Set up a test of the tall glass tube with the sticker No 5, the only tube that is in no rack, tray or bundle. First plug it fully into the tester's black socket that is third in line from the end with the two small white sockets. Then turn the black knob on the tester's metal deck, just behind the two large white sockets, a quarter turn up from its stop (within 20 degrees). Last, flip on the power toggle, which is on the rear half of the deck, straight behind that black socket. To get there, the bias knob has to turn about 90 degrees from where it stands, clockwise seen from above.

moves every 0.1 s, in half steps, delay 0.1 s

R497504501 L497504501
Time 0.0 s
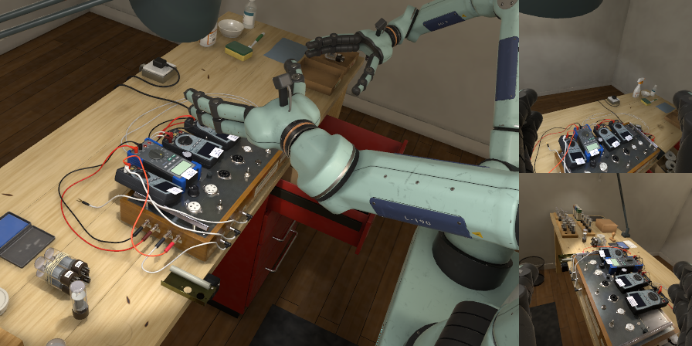C541 R570664554422528443439488578152t500408677i515590678m485590678e653596528 L508617441457513589586475545153t500592677i515409678m485409678e598579325

R489506494503494497500t500504500i500497500m500497500 L495504490
R477512481506486494500t500507500i500493500m500493500 L490504469
R462522465512478491500t500510500i500490500m500490500 L483502441
R448530451519468488500t500510500i500490500m500490500 L479502418
R440532444526462486500t500509500i500490500m500490500 L474504403
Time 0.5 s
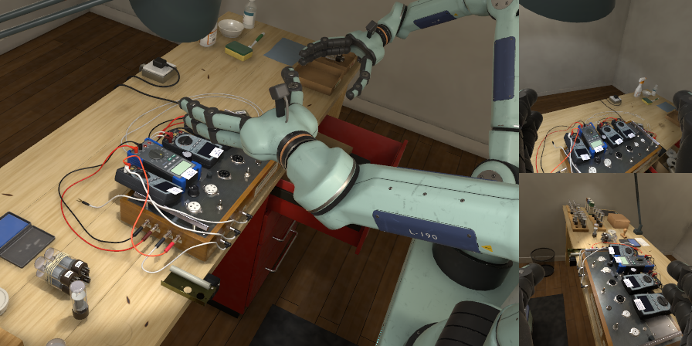C541 R564668546435538435426485566138t500419677i515580679m485580679e647597529 L506617429457513589586476545153t500592677i515409678m485409678e603580322

R435534440528458487500t500507500i500490500m500490500 L472504396
R435536440532458488500t500506499i500490499m500490499 L471504392
R435536440533458491500t500506499i500490499m500490499 L472504390
R435532440534458493500t500506500i500489500m500489500 L472504390
R435532440536458496500t500507500i500489500m500489500 L472504390
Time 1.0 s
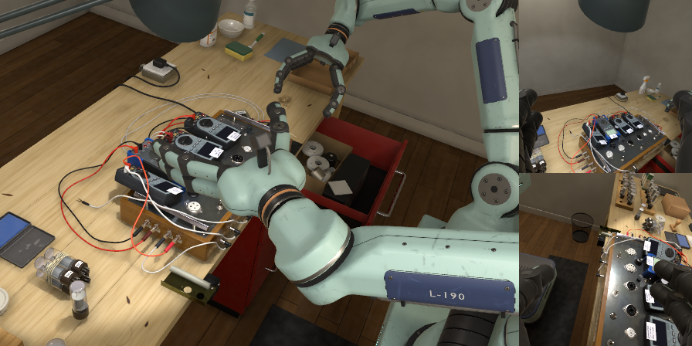C541 R549677531464560429407480530114t500429676i515565678m485565678e634600529 L500617402457513589586476545153t500592677i515409678m485409678e608582318

R433532439535460498500t500508500i500489500m500489500 L470504389
R430532436536460500500t500509500i500489500m500489500 L470504389
R428530434537460505500t500509500i500489500m500489500 L469504391
R425530430536460507500t500509500i500495500m500495500 L472502390
R422530427535462509500t500509500i500495500m500495500 L472502390
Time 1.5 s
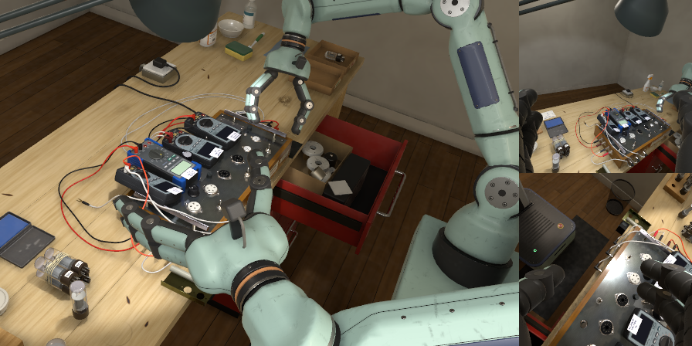C541 R529686512491584446404477481084t500442677i515548678m485548678e612602520 L493617369457513589586475545153t500592677i515409678m485409678e603582318

R420530422536462513500t500509500 L469502391
R417530417535462515500t500504500 L470504395
R414530414534460517500t500505500 L474504403
R410526408534460519500t500502500i500498500m500498500 L477502422
R410520403531462520500t500506500i500494500m500494500 L481502446
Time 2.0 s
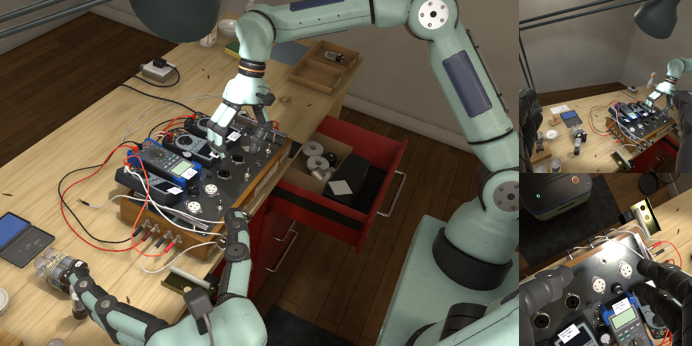C541 R510693492495595470420478444073t500451677i515546678m485546678e597604509 L487618344457514589586475545153t500592677i515409678m485409678e590581322

R411514400529464521500t500502500i500499500m500499500 L488502470
R412508398528464523500i500501500m500501500
R412504396525464524500
R413502394523466525500
R417512395521468525500
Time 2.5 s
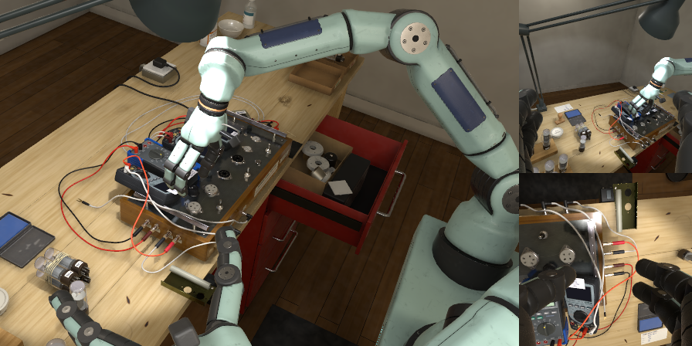C541 R483695462480598493452484414069t500453677i515545678m485545678e579609484 L485617338457513589586475545153t500592677i515409678m485409678e582582325

R421528397519468524500
R422540397517468523500
R424546398517470523500
R426552399515472523500
R428554399513472522500
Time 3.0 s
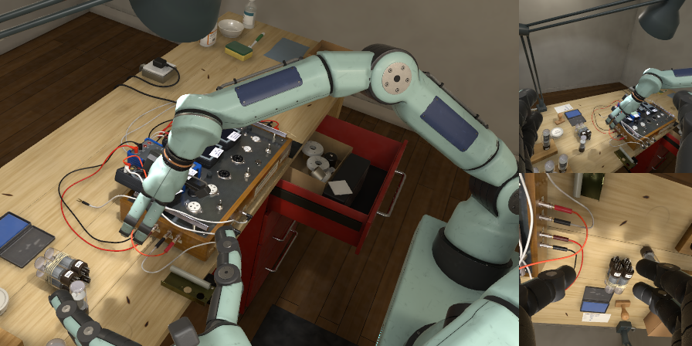C541 R463705434462593501481493402069t500453677i515545678m485545678e568621463 L485617338457513589586475545153t500592677i515409678m485409678e582582325

R437556409510474521500
R449554424508478518500
R460546445506484513500
R471536464503490510500
R481524482502494507500
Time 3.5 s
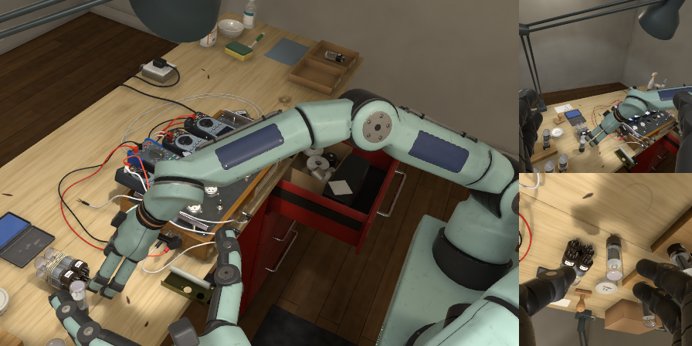C541 R451716416451587500499500400069t500453677i515545678m485545678e562634450 L485617338457513589586475545153t500592677i515409678m485409678e582582325

hold
R496506501
hold
R495504502
hold
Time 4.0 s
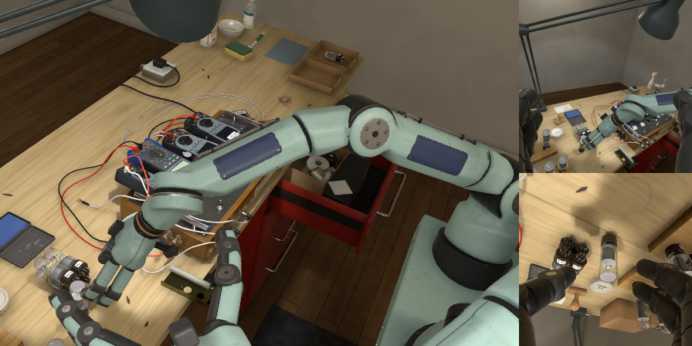C541 R450718414449586500501500400069t500453677i515545678m485545678e562636449 L485617338457513589586475545153t500592677i515409678m485409678e582582325

L497504501
R493504502 L496506501
R490506503 L495506502
L495504502
hold
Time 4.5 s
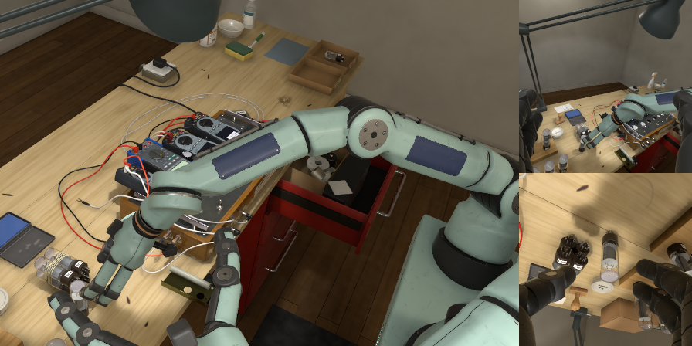C541 R449719415449586500501500400069t500453677i515545678m485545678e561637449 L485618338457513589586475545153t500592677i515409678m485409678e581582326

hold
R486518497t500502500i500498500m500498500
R476536496t500506500i500494500m500494500
R468550495t500509500i500491500m500491500
R466550494t500502500i500499500m500499500
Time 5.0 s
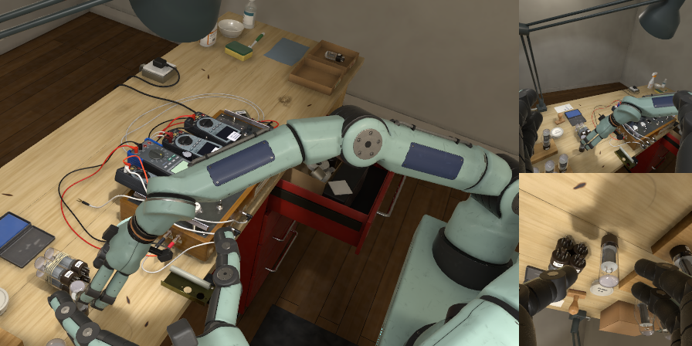C541 R446724414449586500501500400060t500458677i515540678m485540678e559645447 L485618338457513589586475545153t500592677i515409678m485409678e581582326

R468546495t500507499i500495499m500495499
R470540495497500501500t500502500i500499500m500499500
R472534496t500505500i500495500m500495500
R475528499t500501500i500499500m500499500
R481518499t500511498i500492499m500492499
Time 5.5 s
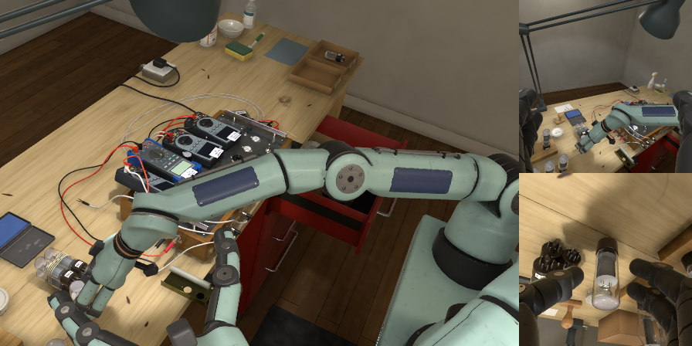C541 R440733413449586499501499400050t500463677i515536678m485536678e556659443 L485618338457513589586475545153t500592677i515409678m485409678e581582326

Rt500501500i500499500m500499500
Rt500502500i500498500m500498500
R492502499t500496501i500501501m500501501
hold
Rt500501500i500499500m500499500
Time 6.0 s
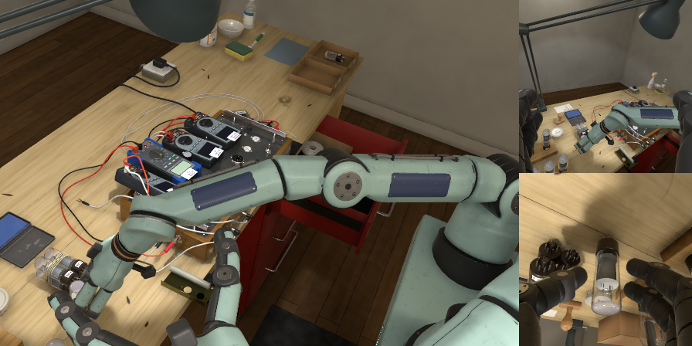C541 R439735413449586499501499400046t500466676i515534678m485534678e556663442 L485618338457513589586475545153t500592677i515409678m485409678e581582326

Rt500505500i500495500m500495500
hold
Rt500504500i500495500m500495500
Rt500504500i500495500m500495500
Rt500504500i500495500m500495500
Rt500504500i500495500m500495500
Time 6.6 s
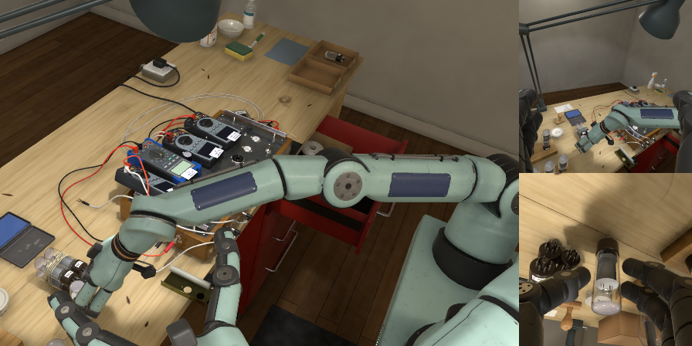C541 R439735413449586499501499400032t500472676i515527678m485527678e556663442 L485618338457513589586475545153t500592677i515409678m485409678e581582326

Rt500504500i500495500m500495500
Rt500504500i500495500m500495500
Rt500499500i500495500m500495500
Rt500503499i500497499m500497499
Rt500513495i500491496m500491496
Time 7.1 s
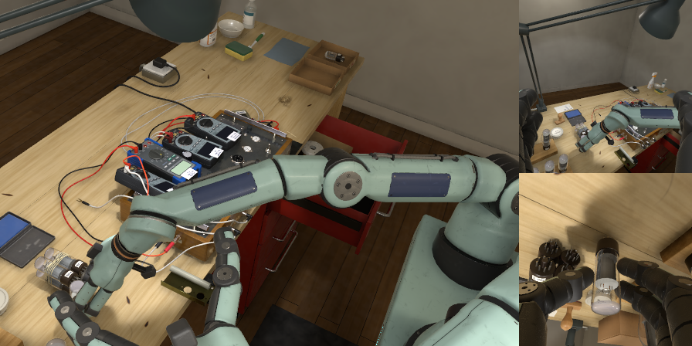C541 R439734413449586499501499400025t500474677i515521678m485522679e556663442 L485618338457513589586475545153t500592677i515409678m485409678e581582326

Rt500523491i500486494m500486494
Rt500525490i500484494m500483494
R492498499m500482494
R492482499t500522491i500483494
R491462501m500481493
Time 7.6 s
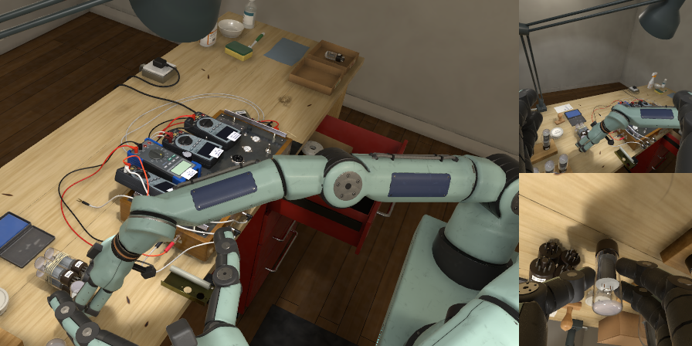C541 R439734413449586499501499400020t500478676i515521678m485522678e556663442 L485618338457513589586475545153t500592677i515409678m485409678e581582326

R494436504
R497414508500502500500
R500400511
R503398514501502498500
R514406526
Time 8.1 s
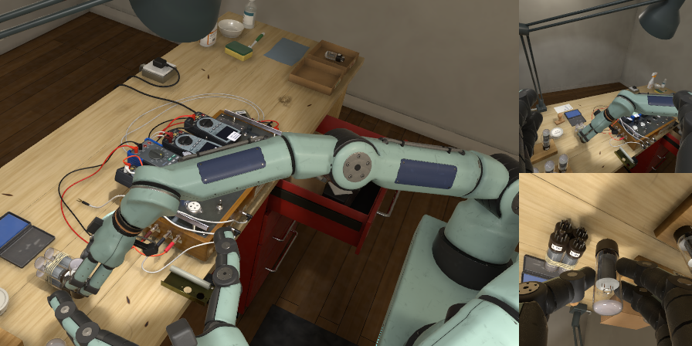C541 R440715415448586499500499400020t500478676i515521678m485522678e558651444 L485618338457513589586475545153t500592677i515409678m485409678e581582326

R526420539501502498500
R537442552
R542464556
R546480561499502497500
R551490570
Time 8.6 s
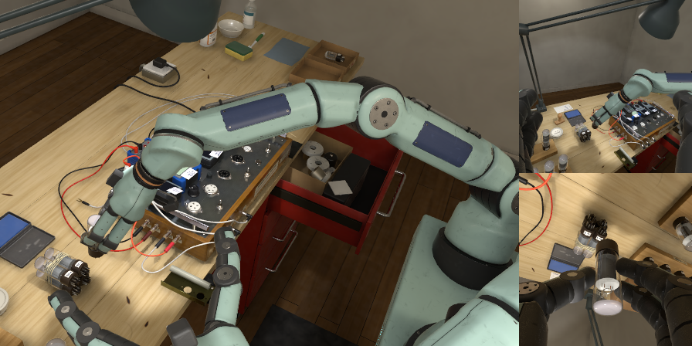C541 R450695427449586501499500400020t500478676i515521678m485522678e568622459 L485618338457513589586475545153t500592677i515409678m485409678e581582326

R557494576501502498500
R562498582501502498500
R565498583501502498500
R564500587499502497500
R563500589499502497500
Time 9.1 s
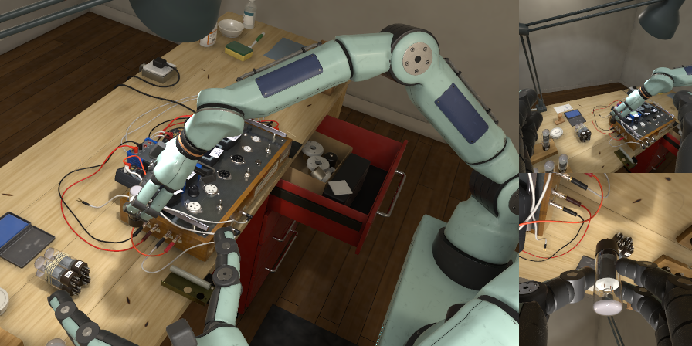C541 R466693446448586502497500400020t500478676i515521678m485522678e579607472 L485618338457513589586475545153t500592677i515409678m485409678e581582326

R561502590501504498500
R558502591
R556502593
R553504594499502497500
R552506596
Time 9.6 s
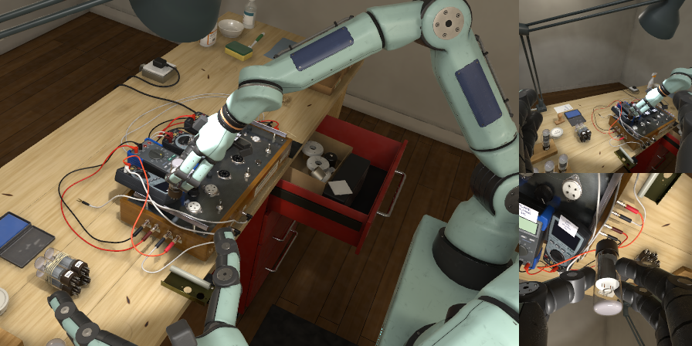C541 R485693473449586503495500400020t500478676i515521678m485522678e597595490 L485618338457513589586475545153t500592677i515409678m485409678e581582326

R550506597501502498500
R547506598501504498500
R545508599
R542510600
R542510600500502500500
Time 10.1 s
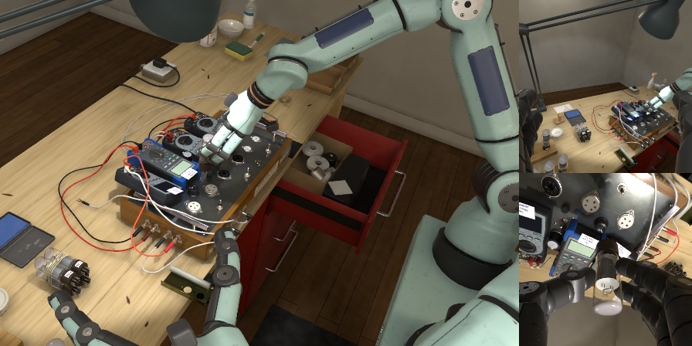C541 R499694499449586504492500400020t500478676i515521678m485522678e610593504 L485618338457513589586475545153t500592677i515409678m485409678e581582326

R542512600500504500500
R540512600
R538514599499502497500
R536518594499502497500
R531532577500502500500
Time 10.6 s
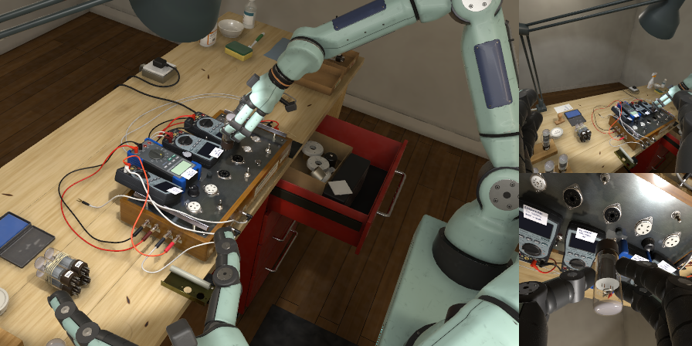C541 R511697526450586505490500401020t500478676i515521678m485522678e620595516 L485618338457513589586475545153t500592677i515409678m485409678e581582326

R524544556
R514546533
R506540519
R503526510
hold
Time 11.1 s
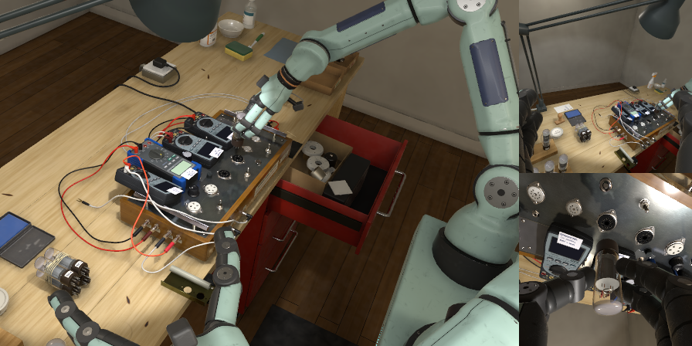C541 R516706536450586505489499401020t500478676i515521678m485522678e621598521 L485618338457513589586475545153t500592677i515409678m485409678e581582326

R497502501
hold
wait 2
R499504502
hold
hold
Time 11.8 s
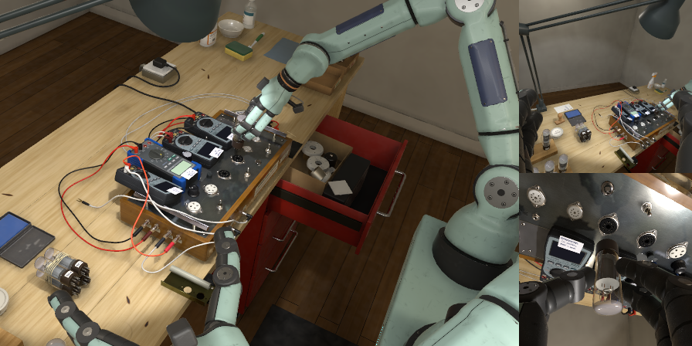C541 R516707537450586505489500401020t500478676i515521678m485522678e621599521 L485618338457513589586475545153t500592677i515409678m485409678e581582326

hold
R497504501
R499508502499500497500
R499512502499498497500
R499514502499496497500
R499514502497496497500
R499516502
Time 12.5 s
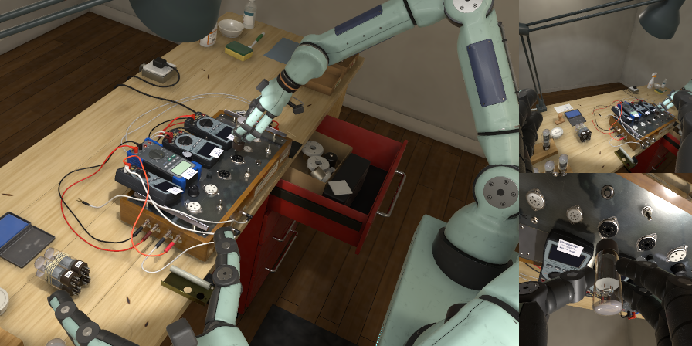C541 R516709537451587503491499400020t500478676i515521678m485522678e620600523 L485618338457513589586475545153t500592677i515409678m485409678e581582326

R499516502499498497500
R499514502499496497500
R499512502
R499514504498498499500
R497514501
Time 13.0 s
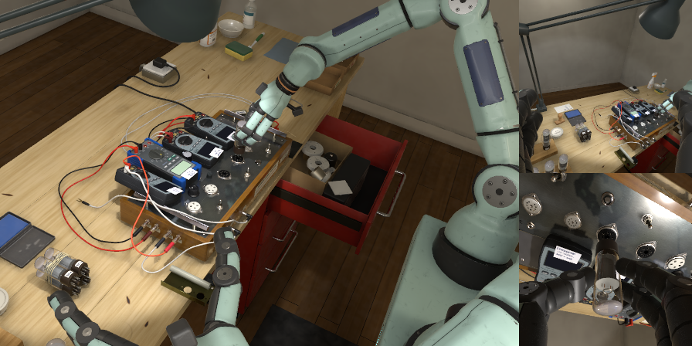C541 R517712537452588501493498400020t500478676i515521678m485522678e620602525 L485618338457513589586475545153t500592677i515409678m485409678e581582326

R497514501
R497512501
R497512501
R497512501
R497514501
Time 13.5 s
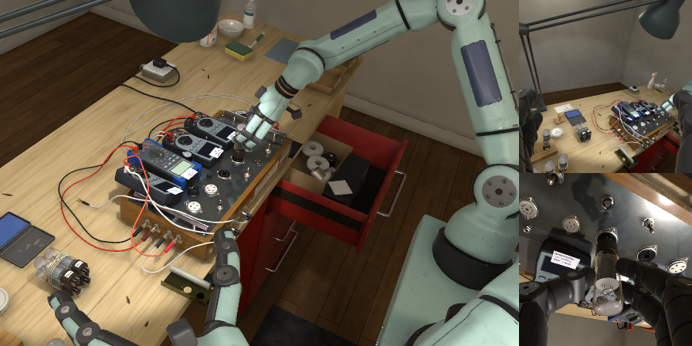C541 R517715537453588500494497400020t500478676i515521678m485522678e618604526 L485618338457513589586475545153t500592677i515409678m485409678e581582326

R497514501
R497512501
R497512501
R497510501
hold
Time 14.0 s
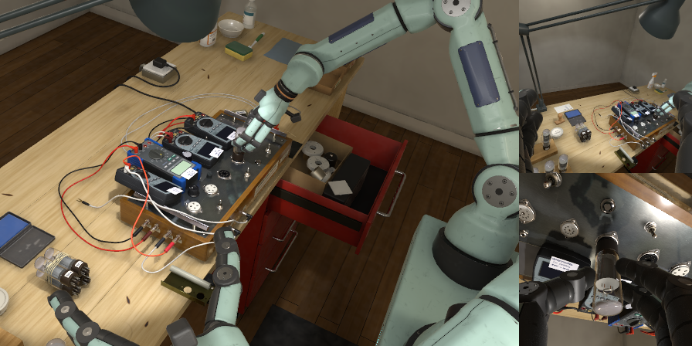C541 R517717537453588501493497400020t500478676i515521678m485522678e618604526 L485618338457513589586475545153t500592677i515409678m485409678e581582326

hold
R497508501
R497514501
R499518502
R499522502
R499526502
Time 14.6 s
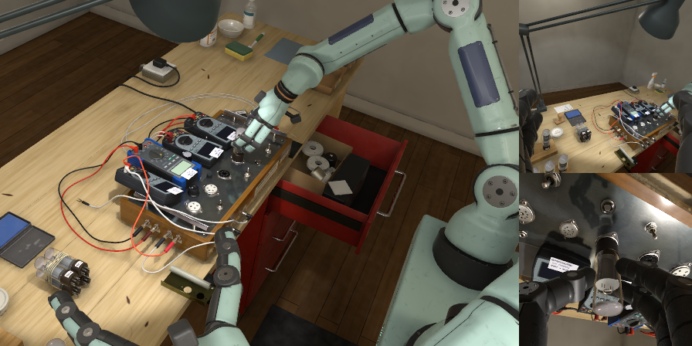C541 R517718537452588501494497400020t500479676i515521678m485521678e617605527 L485618338457513589586476545153t500592677i515409678m485409678e581582326

R499530502
hold
hold
R497520501
R497514501
R497508501
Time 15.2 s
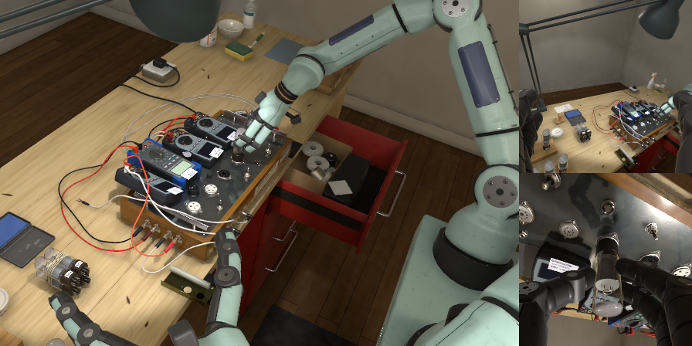C541 R517718537452588501494497400020t500479675i515520677m485521678e617605527 L485618338457513589586475545153t500592677i515409678m485409678e581582326

R497502501
R497500501
R497500501
hold
hold
R497500501
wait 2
Rt500511496i500491497m500491497
Rt500500499i500499500m500499500
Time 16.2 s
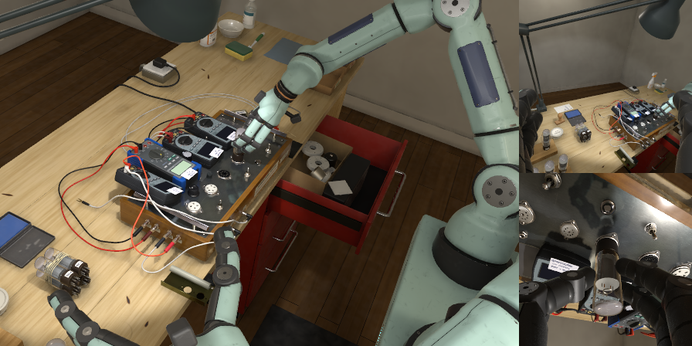C541 R517718537453588500494497400023t500477676i515521678m485522678e617605527 L485618338457513589586475545153t500592677i515409678m485409678e581582326

Rt500499500i500501500m500501500
hold
Rt500500499i500501500m500501500
Rt500499500i500501500
Rt500496500i500505500m500505500
Rt500490500i500510499m500509499
Rt500488501i500513500m500511500
Rt500488501i500512500m500511500
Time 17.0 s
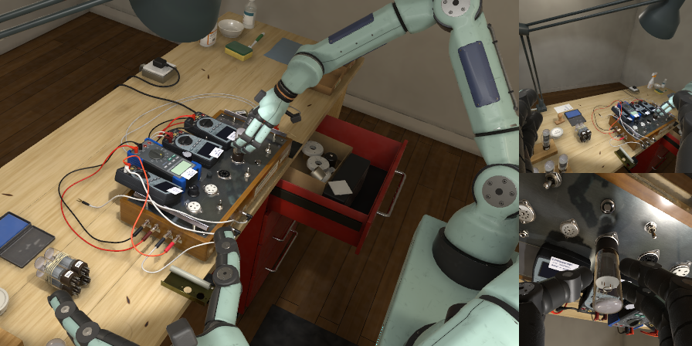C541 R517717537452588501494497400033t500472676i515527678m485527678e618604527 L485618338457513589586475545153t500592677i515409678m485409678e581582326

Rt500489500i500511500m500511500
R497506503t500489500i500511500m500512500
R497504503t500488500i500512500m500512500
R499498502t500488500i500512500m500512500
R503482499t500488500i500512500m500512500
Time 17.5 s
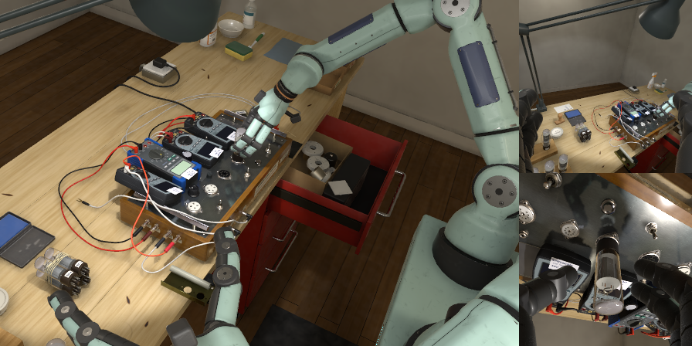C541 R517717537453588500494497400072t500452677i515546678m485546678e618604527 L485618338457513589586475545153t500592677i515409678m485409678e581582326

R505464498t500488500i500512500m500512500
R510442495499502497500t500489500i500512500m500512500
R512428491496506499500t500488500i500511500m500512500
R498428482491520501500t500487500i500511500m500511500
R483440477487534502500t500489500i500511500m500511500
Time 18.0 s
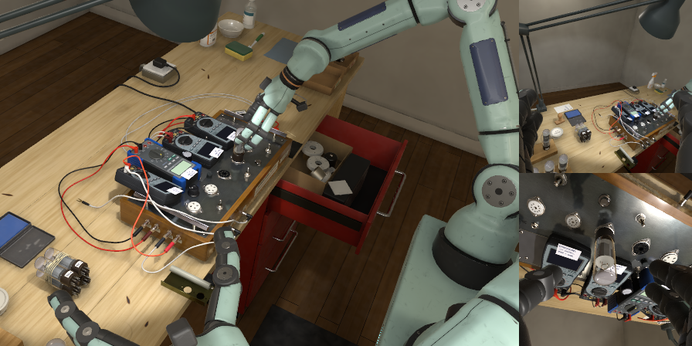C541 R519703535452588501489495401108t500434677i515564678m485564678e625597521 L485618338457513589586475545153t500592677i515409678m485409678e581582326

R467458473482544502500t500490500i500512500m500511500
R461474473480550501500t500489500i500511500m500511500
R460484475480550501500i500512500m500512500
R460488477482550504500t500489500i500511500m500511500
R460490477482550504500t500491500i500509500m500510499
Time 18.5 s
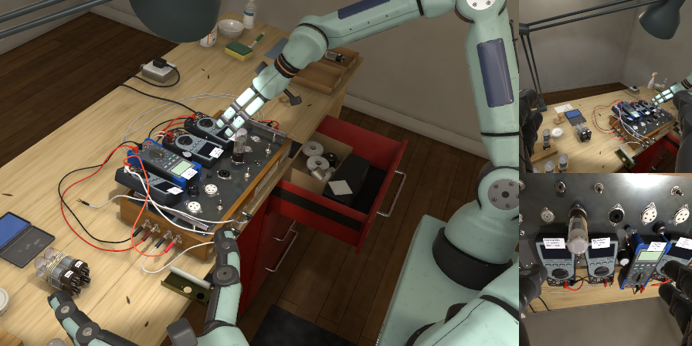C541 R511693528452588506449479416143t500417677i515583678m485583678e618593511 L485618338457513589586475545153t500592677i515409678m485409678e581582326

R460494475480550503500t500493500m500506500
R458498474482550504500i500503500m500503500
R456502474482548502500t500499500
R456504474482548504500
R458510474482550504500
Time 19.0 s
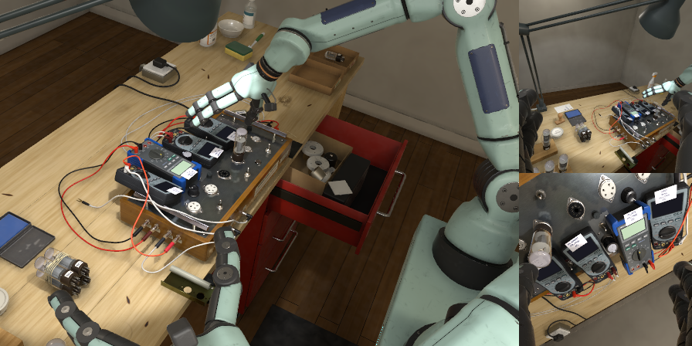C541 R501691521454588512421465449152t500408677i515591678m485591678e610592503 L485618338457513589586475545153t500592677i515409678m485409678e581582326

R458514474480550503500
R455518473480550503500
R455524473482550504500
R455530473482548502500
R455534473482548502500
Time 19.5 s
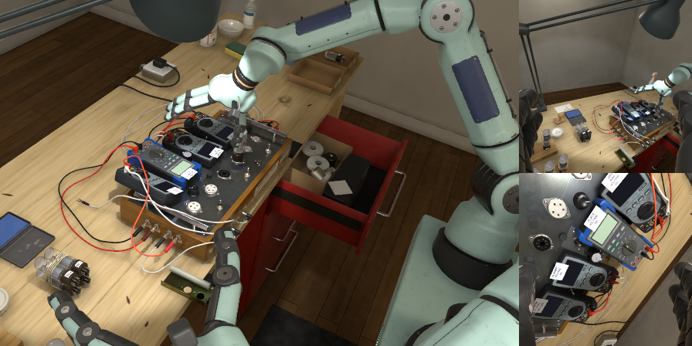C541 R490695514458589516410457498152t500408677i515591678m485591678e596596492 L485618338457513589586475545153t500592677i515409678m485409678e581582326

R454542475482548504500
R458554476486540503500
R464562481490528503500
R475558487495514502500
R485546495
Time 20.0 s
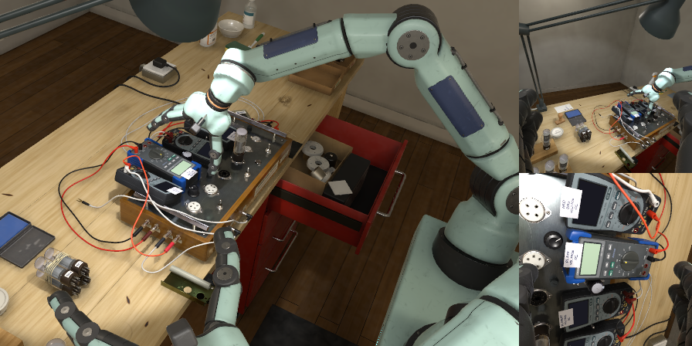C541 R479709507463591519418458540152t500408677i515591678m485591678e580608482 L485618338457513589586475545153t500592677i515409678m485409678e581582326

R494526500
R497512501500500500500
hold
hold
R497512501
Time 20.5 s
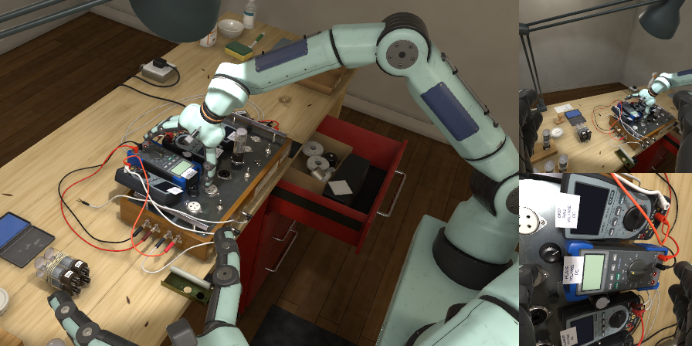C541 R478713506463591519419458541152t500408677i515591678m485591678e579609482 L485618338457513589586475545153t500592677i515409678m485409678e581582326

R497524501499500502500
R497530501
R497528501
R493520502
R489510502
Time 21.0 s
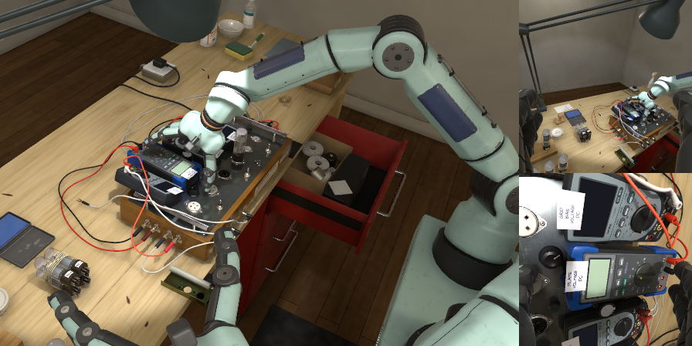C541 R478719506462591519419458541152t500408677i515591678m485591678e577612482 L485618338457513589586475545153t500592677i515409678m485409678e581582326

R485504501
R482502502
R482504502
R482504502
R485504499
